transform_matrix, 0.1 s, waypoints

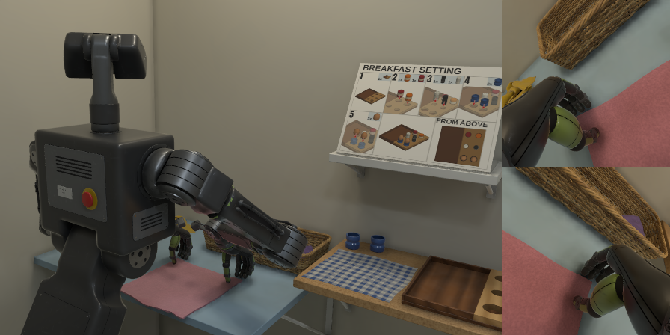R 461 -48 22, -3 1 -100, 100 -2 -3, 37, tips 15 21 125, 21 72 125, 4 73 125, -13 73 121, -28 75 109. L 467 180 20, -2 0 -100, -100 4 2, 35, tips 15 -22 124, 21 -72 125, 4 -72 125, -12 -73 122, -28 -75 109. Base. Camera -708 -872 707, 81 53 -23, 55 -83 2
right matrix: 0.025 0.999 -0.029 0.461 1.000 -0.024 0.010 -0.048 0.009 -0.029 -1.000 0.022; gripper: 0.037; thumb: 0.015 0.021 0.125; index: 0.021 0.072 0.125; middle: 0.004 0.073 0.125; ring: -0.013 0.073 0.121; little: -0.028 0.075 0.109
left matrix: -0.037 -0.999 -0.023 0.467 -0.999 0.036 0.003 0.180 -0.002 0.023 -1.000 0.020; gripper: 0.035; thumb: 0.015 -0.022 0.124; index: 0.021 -0.072 0.125; middle: 0.004 -0.072 0.125; ring: -0.012 -0.073 0.122; little: -0.028 -0.075 0.109
base: 0.000 0.000 0.000

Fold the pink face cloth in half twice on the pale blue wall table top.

right matrix: 0.019 1.000 -0.021 0.461 1.000 -0.018 0.014 -0.048 0.014 -0.021 -1.000 0.016; gripper: 0.036; index: 0.021 0.073 0.125; little: -0.028 0.074 0.109
left matrix: -0.037 -0.999 -0.023 0.467 -0.999 0.037 0.002 0.180 -0.001 0.023 -1.000 0.013; middle: 0.004 -0.073 0.125
